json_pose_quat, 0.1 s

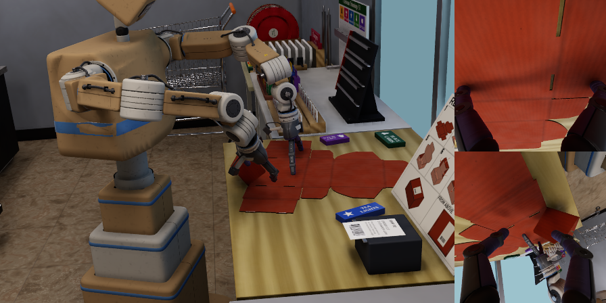R 449 -123 74, 2 66 -75, -87 38 31, 74, tips 0 -45 146, 0 45 147. L 510 126 -3, 16 1 -99, -4 100 0, 126, tips 0 100 127, 0 -103 128. Base. Camera 807 -1560 669, -28 90 -34, 96 27 -7
{"right": {"position": [0.449, -0.123, 0.074], "rotation": [0.186, -0.471, 0.808, 0.301], "gripper": 0.074, "thumb": [0.000, -0.045, 0.146], "index": [0.000, 0.045, 0.147]}, "left": {"position": [0.510, 0.126, -0.003], "rotation": [0.078, -0.022, 0.997, 0.004], "gripper": 0.126, "thumb": [0.000, 0.100, 0.127], "index": [0.000, -0.103, 0.128]}, "base": [0.000, 0.000, 0.000]}

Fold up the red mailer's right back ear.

{"right": {"position": [0.482, -0.128, 0.076], "rotation": [0.186, -0.311, 0.866, 0.344], "index": [0.000, 0.045, 0.146]}, "left": {"position": [0.506, 0.127, -0.009], "rotation": [0.075, -0.014, 0.997, 0.021], "thumb": [0.000, 0.104, 0.123], "index": [0.000, -0.096, 0.133]}}
